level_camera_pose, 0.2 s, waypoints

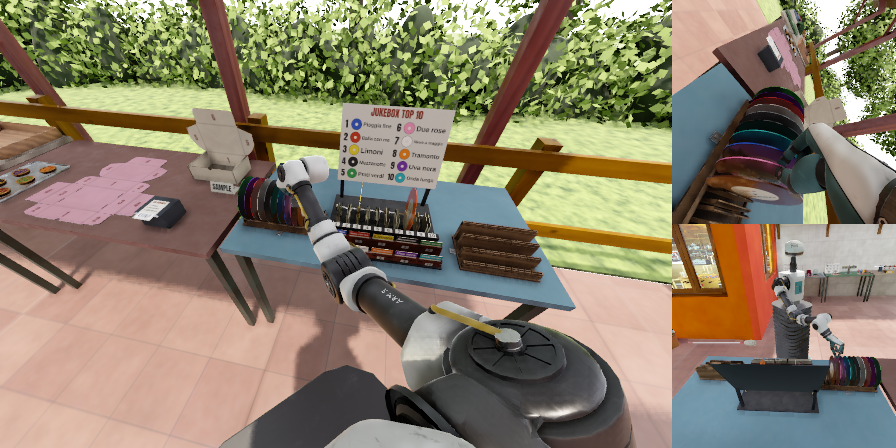R -150 505 658, 6 90 44, -94 -10 33, 0, tips 15 43 124, 17 53 125, 7 43 67, -10 40 59, -21 40 54. Base. Head -32 43. Camera 680, 1 70 71, 100 -2 0
R463626415506590544406490533000t500500500i500500500m500500500r500500500l500500500 B500500500 E500500

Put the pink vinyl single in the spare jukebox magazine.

R463625415506590544406490533000t504526487i504474487m500500497r500501498l500501498
